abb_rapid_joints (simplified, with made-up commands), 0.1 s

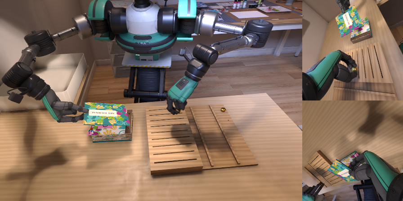R joints 91 50 -74 80 -65 83 -86, 563 -142 141, -30 90 -31, 26 -24 -94, 0, tips 14 41 124, 23 53 125, 5 53 125, -10 43 56, -22 41 51. L joints 95 70 -81 120 91 -63 -6, 468 182 101, -5 11 -99, -56 82 12, 11, tips 15 -34 124, 24 -59 125, 5 -61 125, -10 -43 56, -22 -42 51. Torso joints 173. Base. Camera 990 154 570, -76 -11 -64, -12 99 -3
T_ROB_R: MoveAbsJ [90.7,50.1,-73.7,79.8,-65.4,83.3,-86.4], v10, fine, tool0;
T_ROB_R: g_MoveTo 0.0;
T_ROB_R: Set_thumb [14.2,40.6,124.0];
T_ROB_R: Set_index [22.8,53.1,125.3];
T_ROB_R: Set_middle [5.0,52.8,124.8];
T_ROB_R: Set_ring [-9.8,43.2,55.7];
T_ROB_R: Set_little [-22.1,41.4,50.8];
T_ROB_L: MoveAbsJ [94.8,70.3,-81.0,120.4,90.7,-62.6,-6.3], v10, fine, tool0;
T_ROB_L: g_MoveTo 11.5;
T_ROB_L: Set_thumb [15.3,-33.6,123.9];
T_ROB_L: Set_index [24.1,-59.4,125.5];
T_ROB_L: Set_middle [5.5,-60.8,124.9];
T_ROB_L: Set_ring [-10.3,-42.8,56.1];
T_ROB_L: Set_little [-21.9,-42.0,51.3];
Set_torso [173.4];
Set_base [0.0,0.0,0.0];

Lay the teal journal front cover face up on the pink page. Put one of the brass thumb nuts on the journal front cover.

T_ROB_R: MoveAbsJ [85.9,56.1,-72.9,85.1,-60.8,80.2,-82.2], v300, fine, tool0;
T_ROB_R: Set_thumb [16.7,64.1,113.8];
T_ROB_R: Set_index [20.5,40.9,120.1];
T_ROB_R: Set_middle [5.4,41.8,118.9];
T_ROB_R: Set_ring [-9.9,43.4,55.6];
T_ROB_R: Set_little [-21.4,41.6,51.5];
T_ROB_L: MoveAbsJ [95.6,57.4,-80.5,112.8,89.8,-66.1,-7.3], v600, fine, tool0;
T_ROB_L: g_MoveTo 0.0;
T_ROB_L: Set_thumb [16.4,-46.8,119.8];
T_ROB_L: Set_index [22.4,-51.5,122.9];
T_ROB_L: Set_middle [5.4,-54.2,122.1];
T_ROB_L: Set_ring [-10.7,-42.4,55.8];
T_ROB_L: Set_little [-21.5,-41.9,51.2];
Set_base [0.0,-0.2,0.0];
